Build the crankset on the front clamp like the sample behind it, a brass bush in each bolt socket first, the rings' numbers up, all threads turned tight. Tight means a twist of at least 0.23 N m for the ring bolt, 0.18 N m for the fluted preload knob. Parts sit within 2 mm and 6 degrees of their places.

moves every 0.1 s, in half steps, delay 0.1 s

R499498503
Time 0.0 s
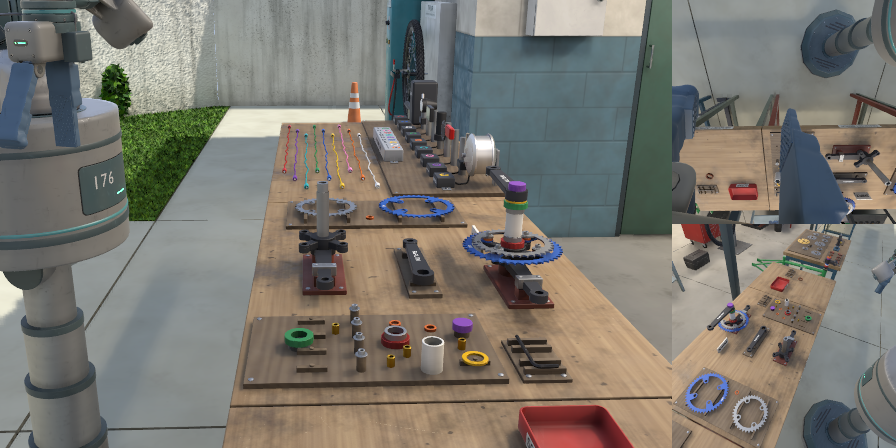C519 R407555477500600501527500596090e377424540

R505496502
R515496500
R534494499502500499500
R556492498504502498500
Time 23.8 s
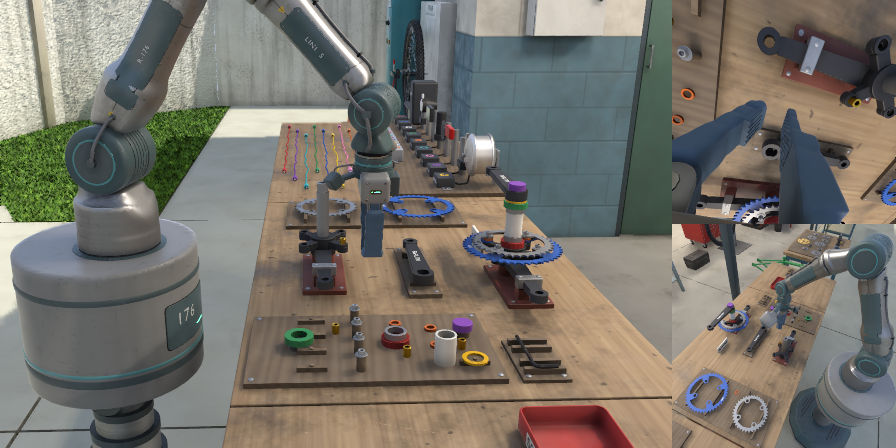C519 R514617540498599511490489599024e445490552

R556510394510424504500
R556510394509424507500
R556512394508424508500
R556512394506426508500
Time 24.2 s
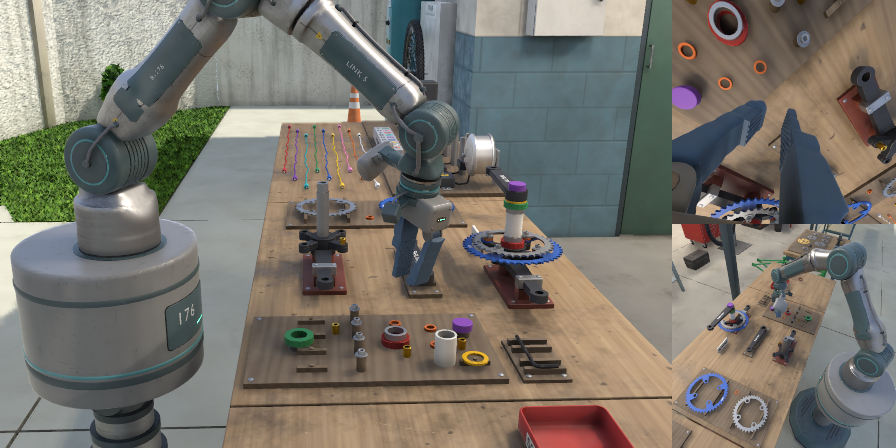C519 R524619520489598516445480581024e460504538

R555510397504428509500
R552510402502430510500
R543512417501440508500
R534516436500454506500
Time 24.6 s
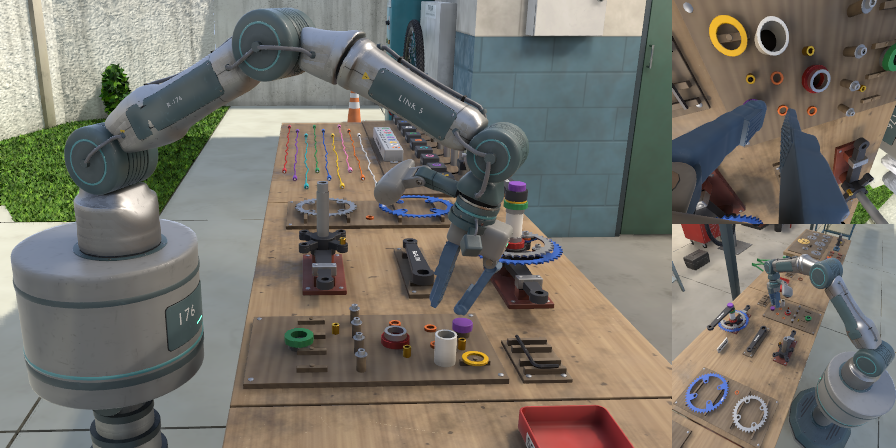C519 R537622495473595512411470535024e474527527

R520518464497472503500
R507520486
R500512500497496499500
hold
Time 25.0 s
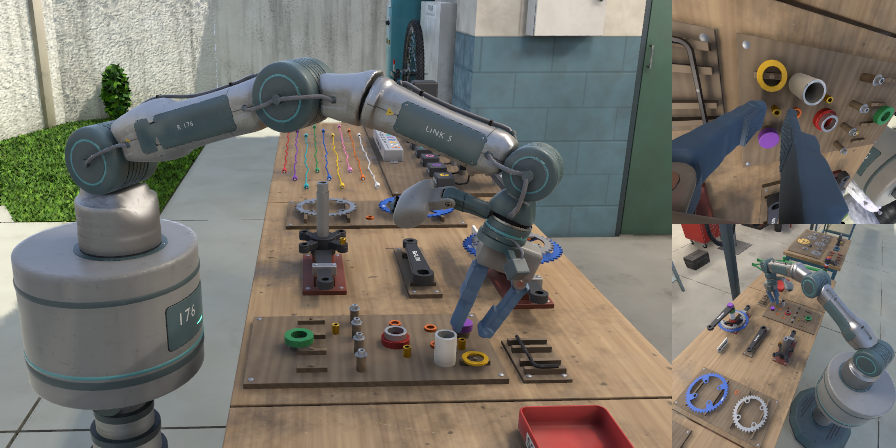C519 R542627485467594506407467514024e480543523

R500498504
hold
hold
hold
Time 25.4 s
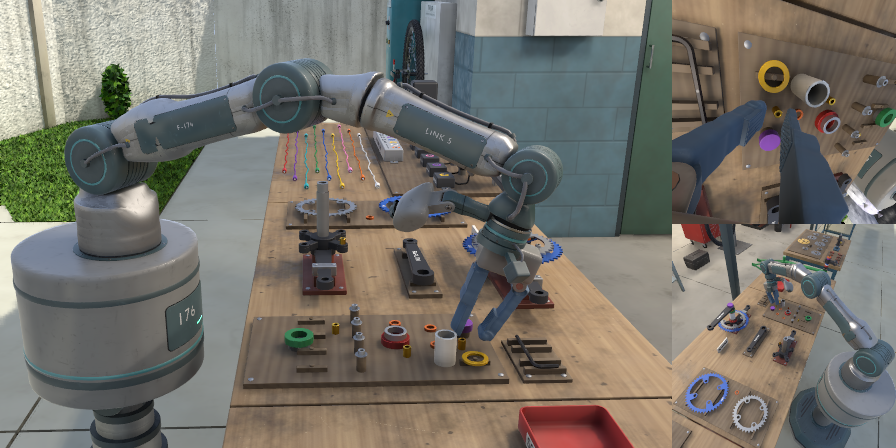C519 R542627485468594505406467513024e480543523

hold
R498496505
hold
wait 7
R494506502500500500494
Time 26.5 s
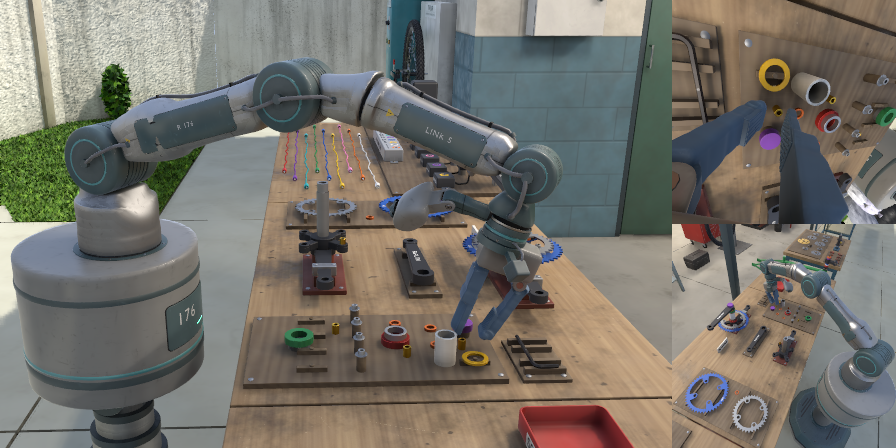C519 R542627486468594505406467513024e480543524

R493514503
R491520504
R491522504
R493520503
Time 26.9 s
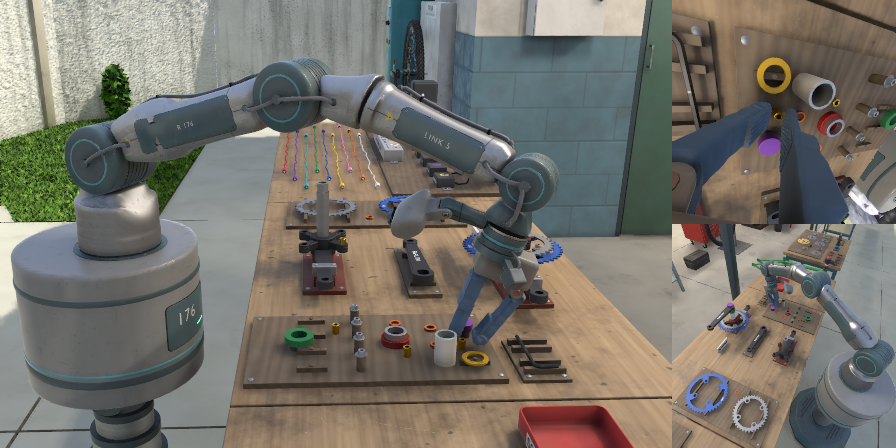C519 R542630486467594505406467513018e480543524

R494512502
hold
hold
hold
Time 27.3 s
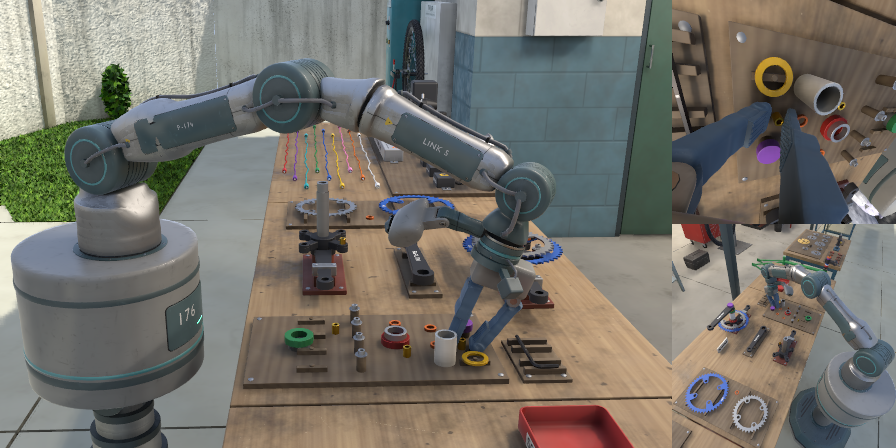C519 R541633486467594505406467513018e480543523

R499498503500502500490
hold
hold
R496498502
hold
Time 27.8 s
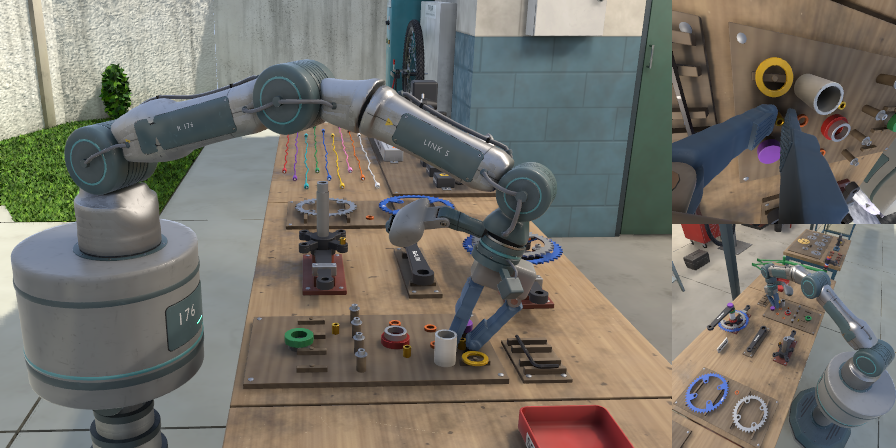C519 R541633486467594505407467514010e480543523

R496498502500500500497
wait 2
R499486503
R499474503
R499464503
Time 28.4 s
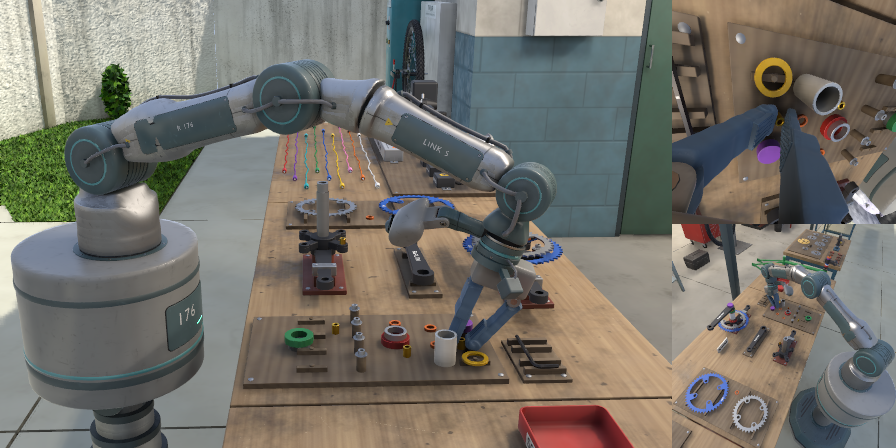C519 R541633486467594506407467514010e480543523

R498464505
R490470524
R479478548498504501500
R466474579498508501500
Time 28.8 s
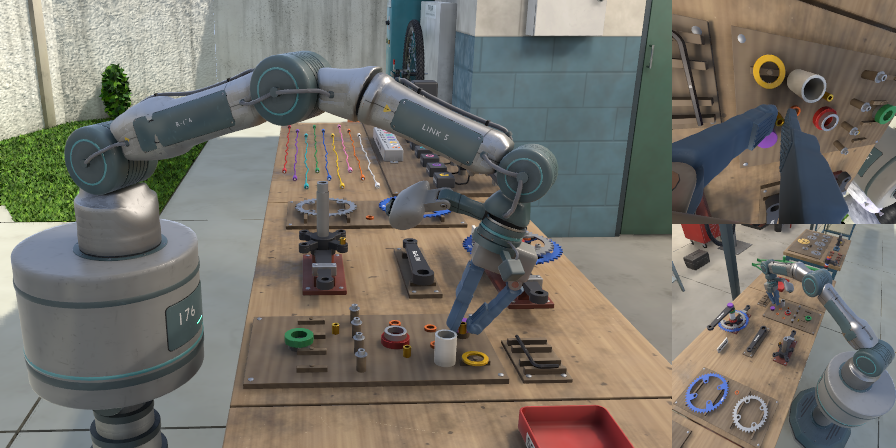C519 R540627488467594506407467514010e479539525

R456468603500510500500
R452464618500510500500
R450466620500512500500
R450468620502512499500
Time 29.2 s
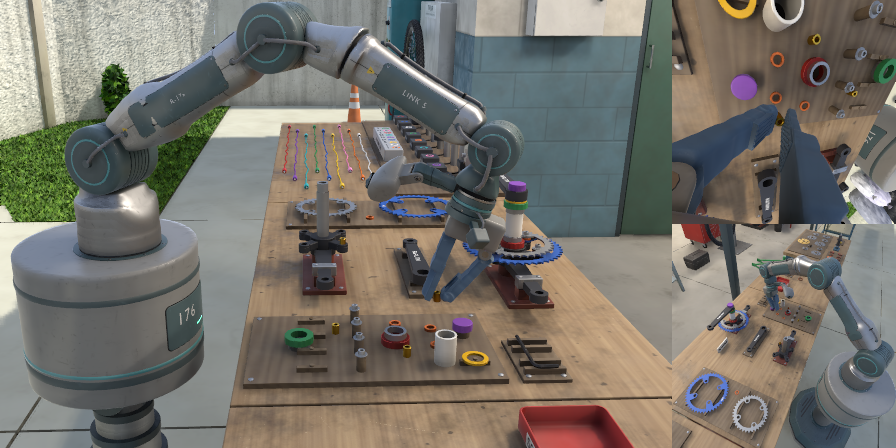C519 R533621507468595506408467520010e472519535

R450470618503512501500
R450474620503512501500
R450482620503512501500
R449490623503512501500
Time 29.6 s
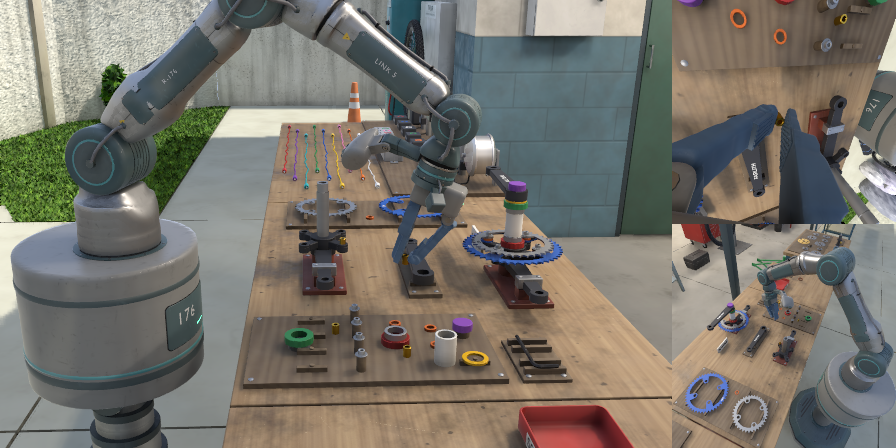C519 R524616529469595509409468527010e463504548

R449496623503512501500
R449504623503512501500
R449508621503512501500
R450510618503512501500
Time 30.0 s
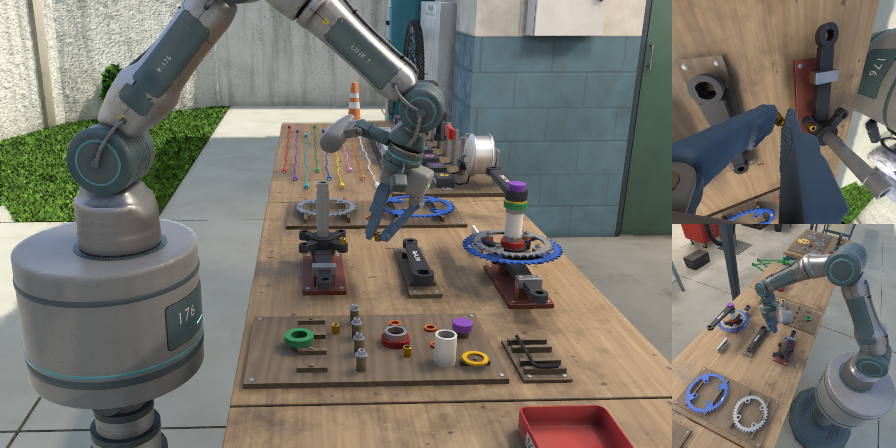C519 R513615558470595512412468536010e456496559

R454510612502510499500
R460508597502510499500
R466506579503508501500
R476504556503506501500
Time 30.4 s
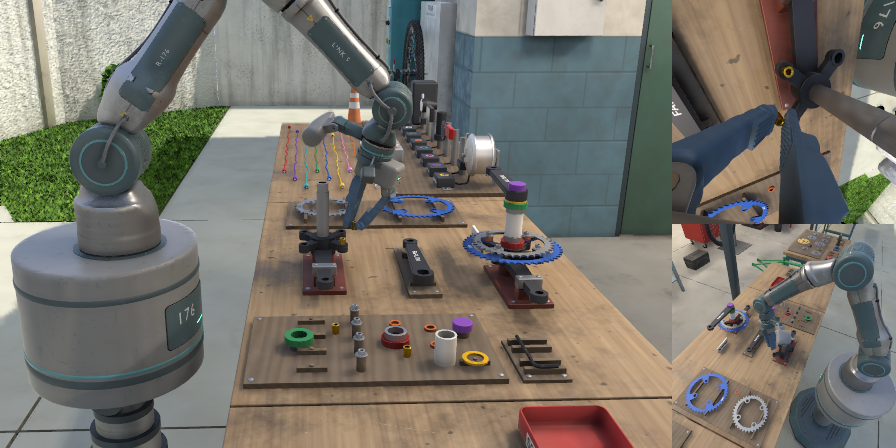C519 R504617579471595514415468542010e451492569

R485502537
R494500516
hold
hold
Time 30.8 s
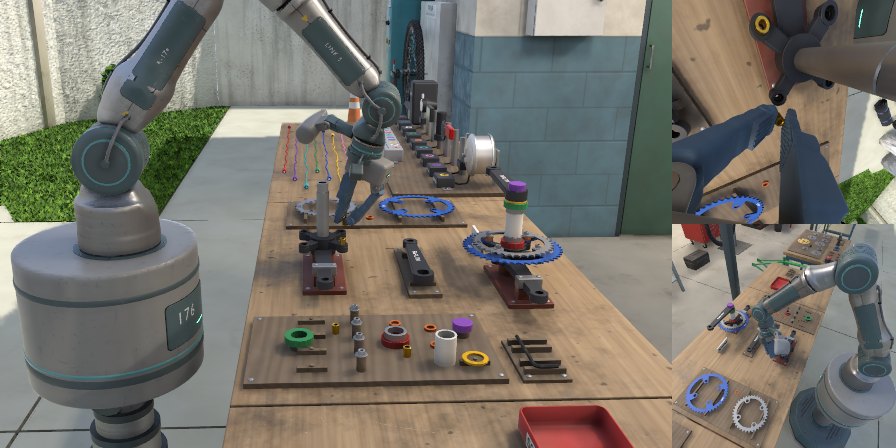C519 R500618590471595515417467545010e449491572

hold
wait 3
R498498496
hold
hold
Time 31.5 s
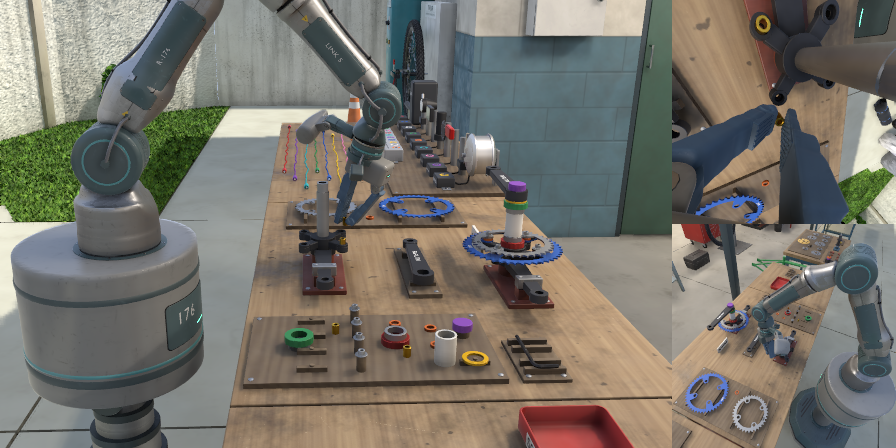C519 R500618590471594516417467544010e450492572

R497496499
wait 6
R497498497
R495498493
R494498490501500502500
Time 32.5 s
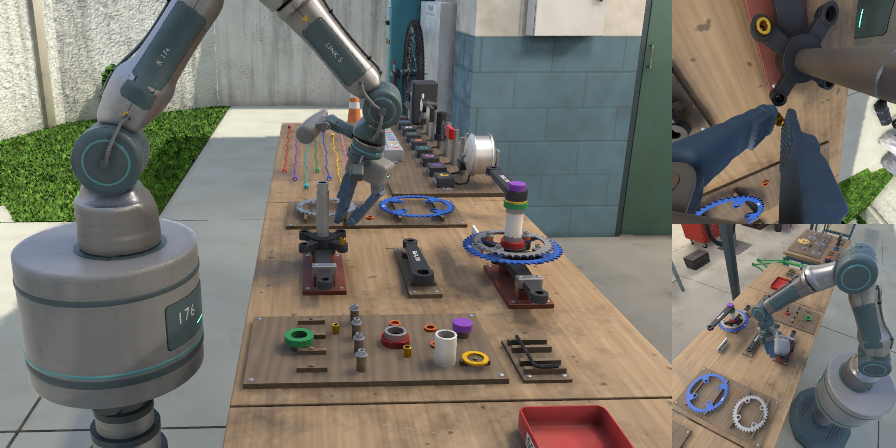C519 R500618590471594516417467544010e449491572

R492498490
R492500490501500502500
R492500490
R493500488501500502500
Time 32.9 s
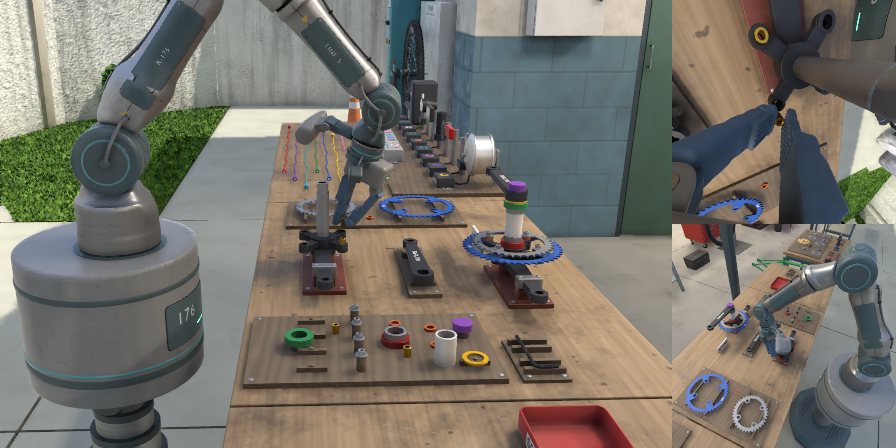C519 R499618588470594516417466544010e449491571

R493500488499500503500
R494500490
R492502492501500502500
R493504494501498502500
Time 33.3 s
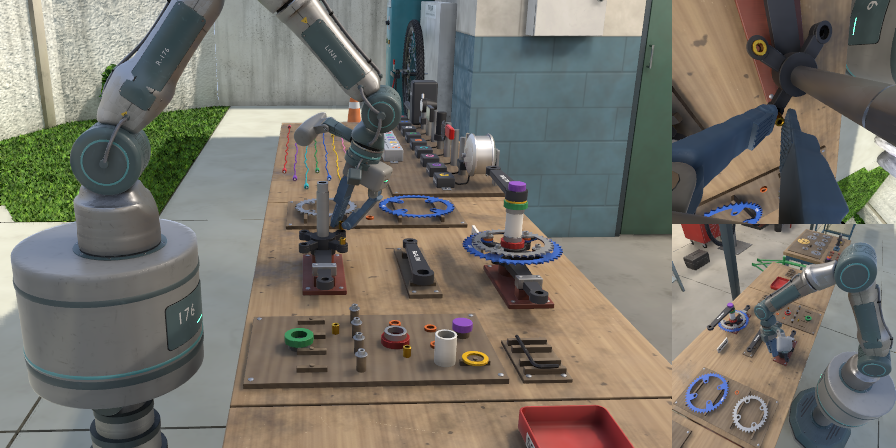C519 R498619586468594516418465544010e450492570

R497504497500492500500
R497500499500488500500
R496500500500492500500
hold
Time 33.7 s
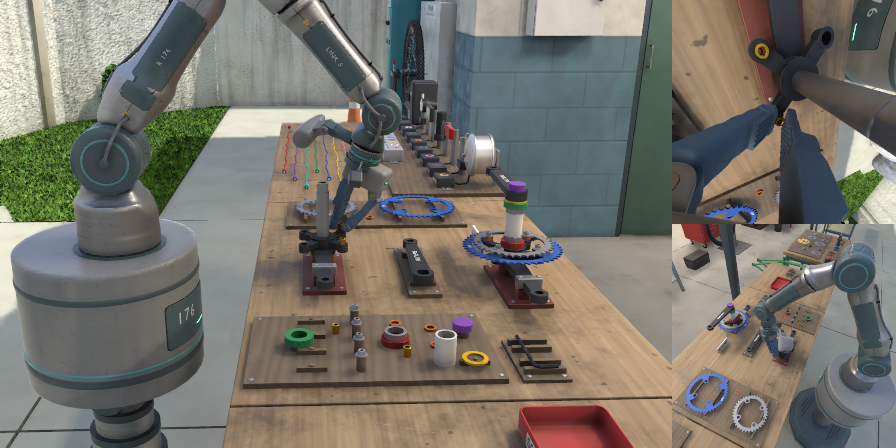C519 R497620585467593515416464540010e451492570

R497500497500504500500
R497500497500510500500
R499500498500514500500
R499500498500514500500
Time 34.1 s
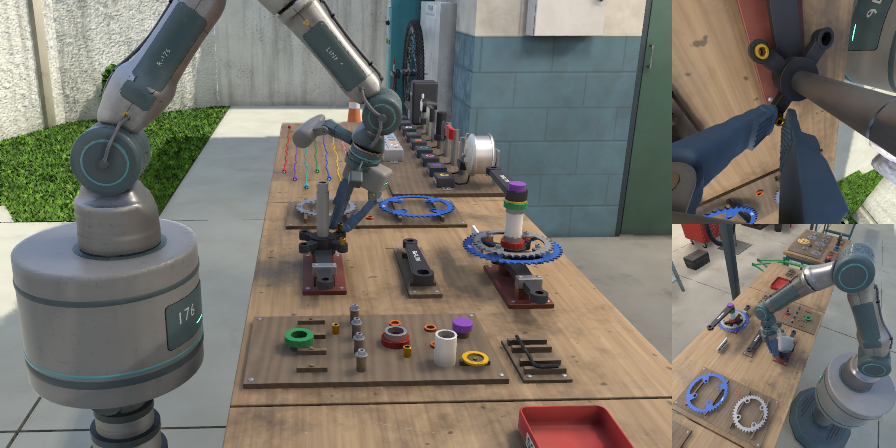C519 R497620585467593515416464541010e451492570

R500500500500514500500
hold
R500500500
R500500500499496498500
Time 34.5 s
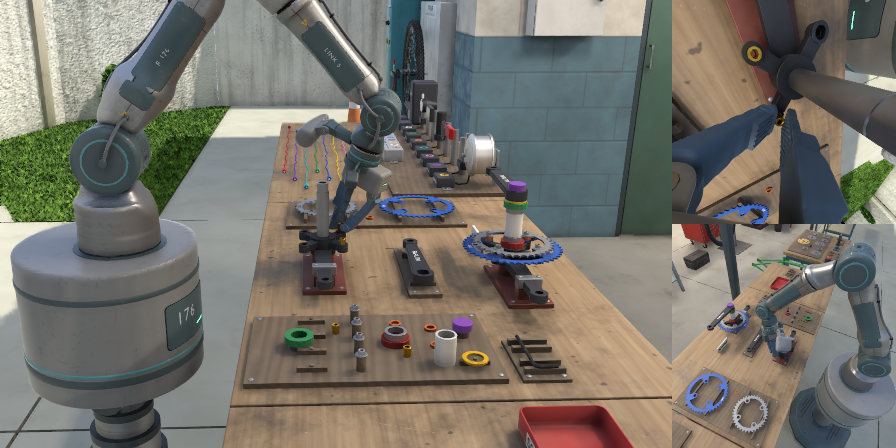C519 R498620585468593518421464549010e450492569

R498502501499490498500
R496500500500490500500
R496500500502494499500
R495502498
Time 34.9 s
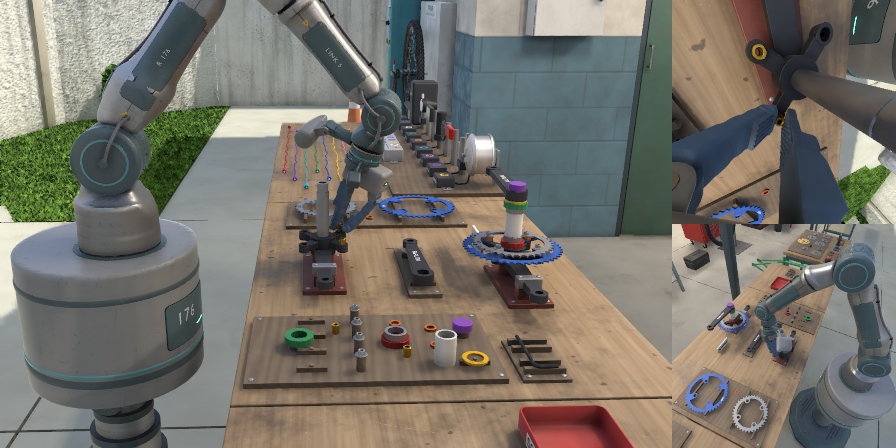C519 R498620585468593516419464546010e451492570

R495504498
R495506498
R496508500
R497508499
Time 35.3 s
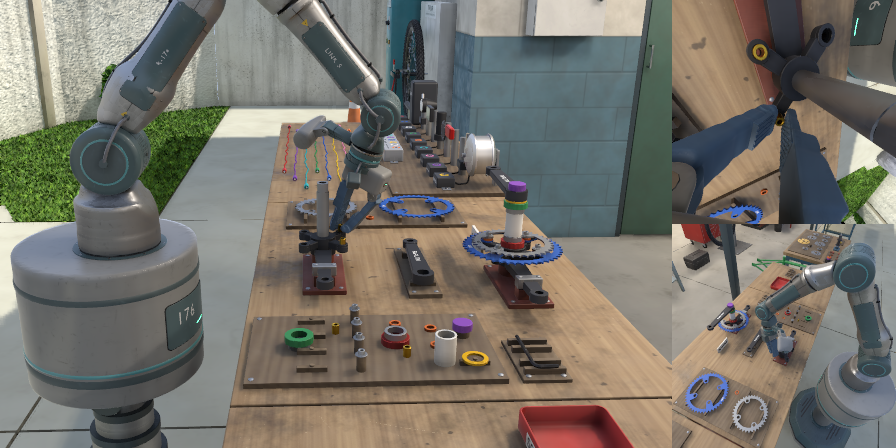C519 R498620585468593517418464544010e451492570

R497498499
hold
hold
hold
hold
hold
R497498499500500500507
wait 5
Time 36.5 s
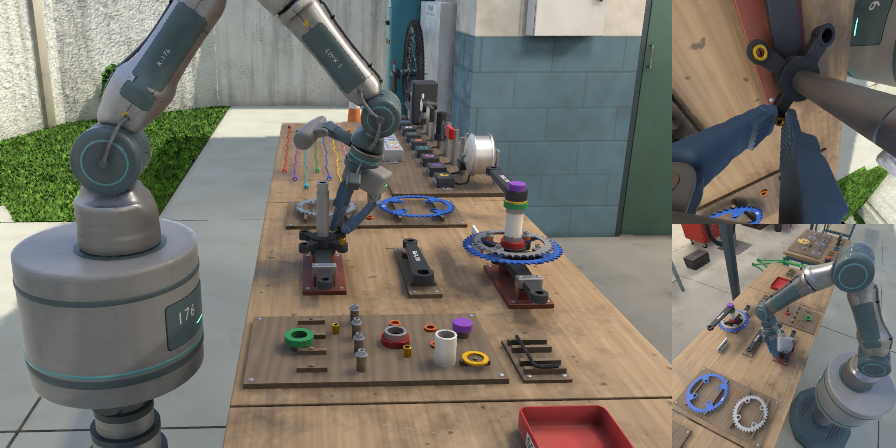C519 R498621585468593516418464544010e451492570

R497498499
hold
R496496500
R494488500498500496500
R494478500496500491500
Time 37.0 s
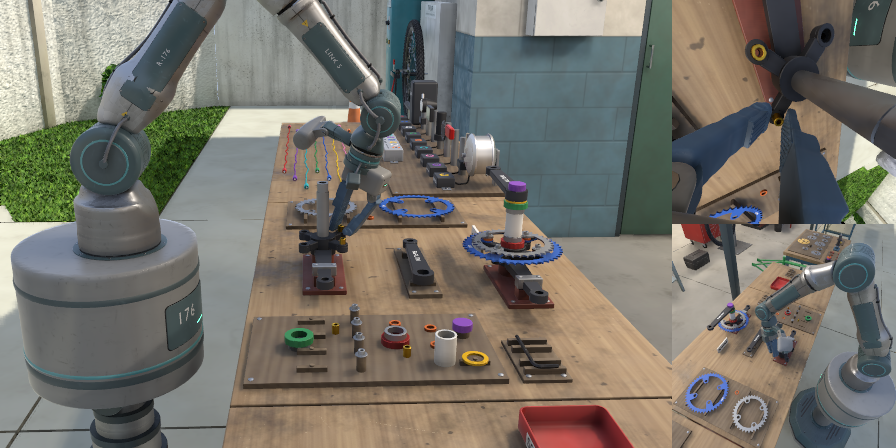C519 R497620585468593516418464544017e451492570

R496474500490500482500
R499476498487500473500
R505482496485500469500
R511490491483500470500
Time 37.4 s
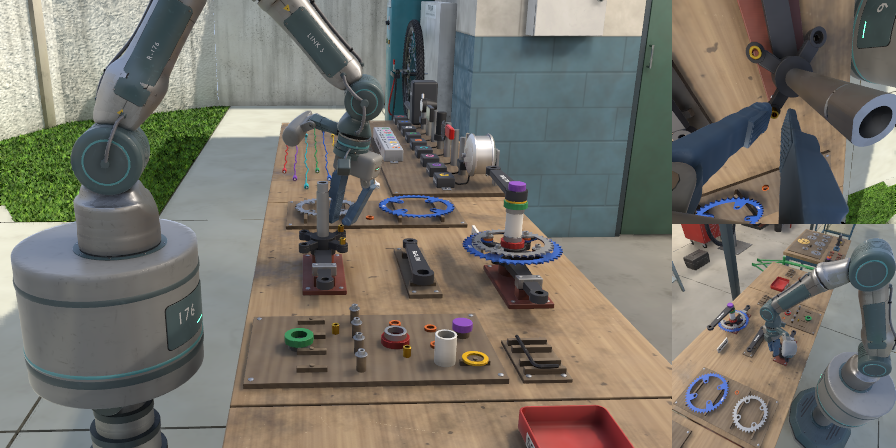C519 R497616585483598509414480546017e442487571

R517496489486500476500
R518500490490500480500
R510504494495500489500
R503506497
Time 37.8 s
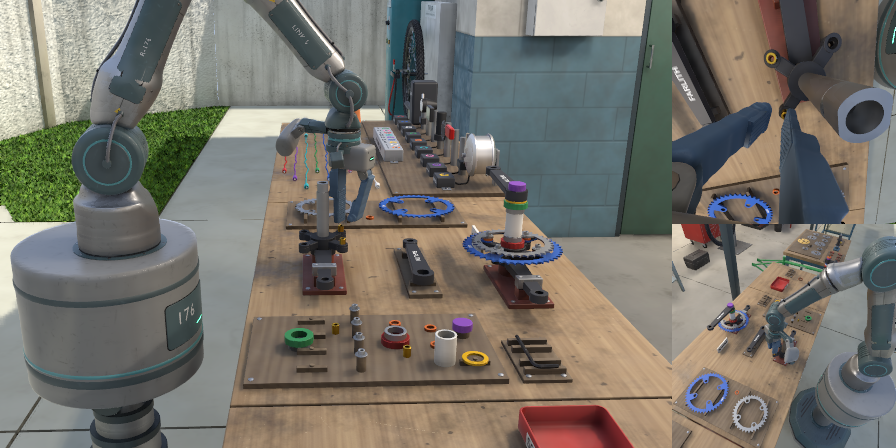C519 R501616583499600500412499547017e435484573

R497506499
R497506499
R497508499
R497512499
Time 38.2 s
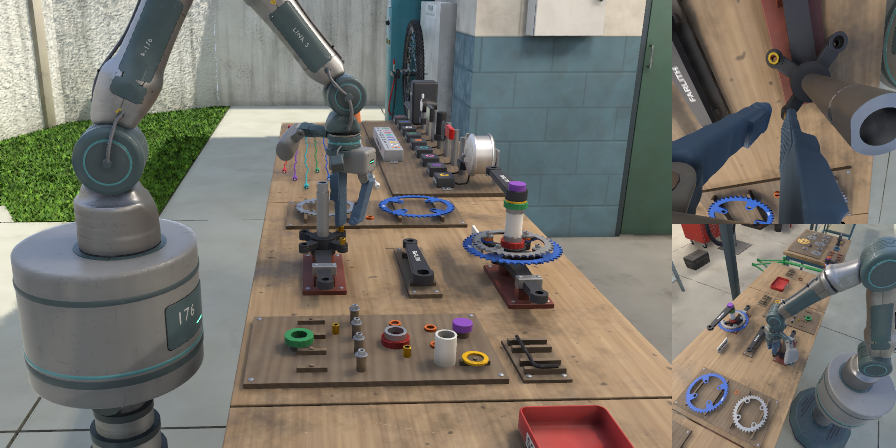C519 R501618583499600500412500547017e436484573

R497516499
R496522500
R496528500
R496534500
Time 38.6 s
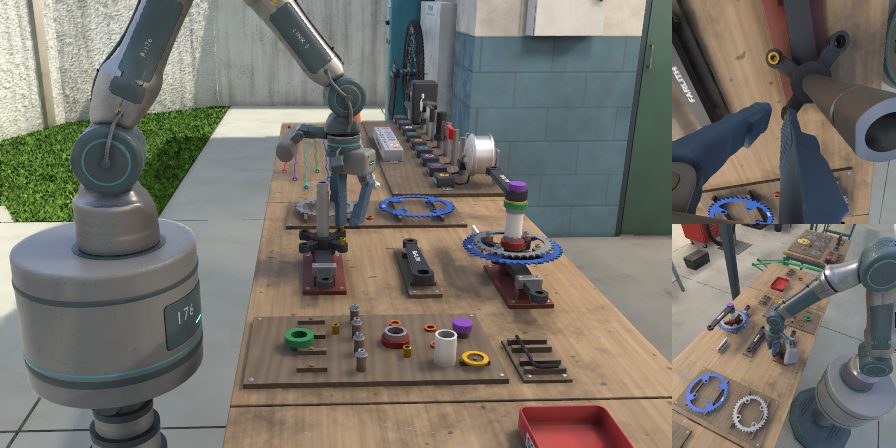C519 R501618583500600500412500547017e437484573

R497536499
hold
R497536499
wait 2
R497524499
